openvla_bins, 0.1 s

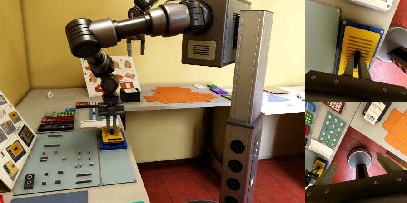R -92 -271 1492, -2 96 27, 54 -22 81, 110. L -180 125 1166, -2 96 26, 97 -4 22, 13. Base. Camera 476, 2 -96 -27

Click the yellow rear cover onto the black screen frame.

128 128 128 128 128 128 255 128 129 128 128 128 128 0 128 128 128
